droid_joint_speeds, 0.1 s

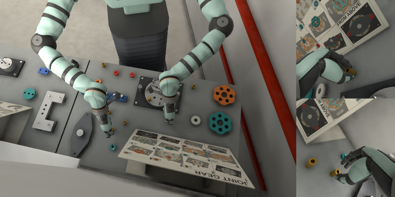R joints 68 48 -67 81 66 -68 75, 627 -194 48, 0 0 -100, 100 0 0, 24, tips 12 21 104, 20 58 105, 5 58 106. L joints 80 33 -84 76 65 -69 95, 610 65 25, 0 0 -100, -100 0 0, 10, tips 13 -27 105, 20 -49 106, 6 -49 105. Torso joints 270. Base. Camera 851 -31 924, -36 2 -93, 14 99 -3

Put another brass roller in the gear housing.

[0.00, 0.00, 0.00, 0.00, 0.00, 0.00, 0.00, 0.70, 0.000, 0.000, 0.000, 0.000, 0.000, 0.000, 0.000, 0.000, 0.000, 0.01, 0.00, 0.00, 0.01, 0.01, -0.01, 0.00, 1.00, -0.001, 0.014, 0.004, 0.000, 0.000, 0.000, 0.000, -0.019, 0.004, 0.000, 0.000, 0.000, 0.00]
